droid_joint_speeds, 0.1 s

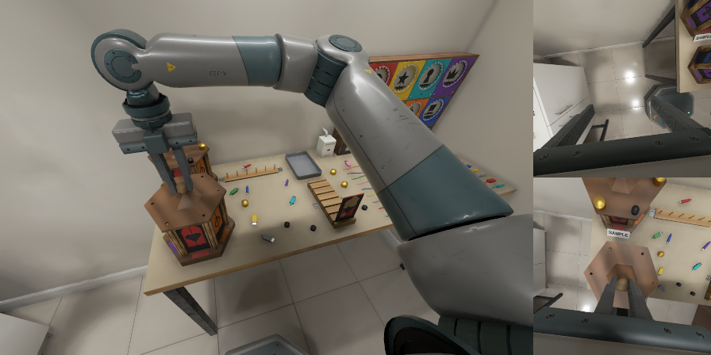R joints 107 6 -86 98 -73 94 -87, 500 86 208, 0 0 -100, 0 -100 0, 25. L joints -7 118 19 101 119 -94 18, 458 536 295, 0 0 -100, 0 -100 0, 128. Torso joints 595. Base. Head -16 42. Camera 135 -20 527, 71 -21 -67, -27 -96 0

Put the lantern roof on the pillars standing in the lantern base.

[-0.05, 0.02, -0.03, 0.06, -0.05, -0.04, 0.03, 1.00, 0.00, 0.00, 0.00, 0.00, 0.00, 0.00, 0.00, 0.00, 0.000, 0.000, 0.000, 0.00, 0.00, 0.00]
